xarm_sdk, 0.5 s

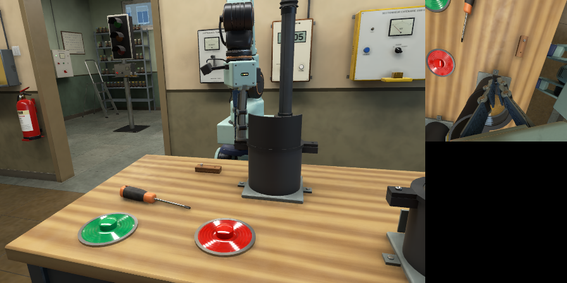R 402 69 153, 0 0 -100, -86 -51 0, 7. Camera 1094 252 341, -90 -34 -28, -34 94 -4
arm.set_servo_cartesian([401.7, 68.7, 152.8, 180.0, 0.1, -59.7])
arm.set_gripper_position(46)

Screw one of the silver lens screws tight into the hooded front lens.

arm.set_servo_cartesian([404.5, 68.4, 148.8, 179.9, -0.2, -109.6])
arm.set_gripper_position(0)
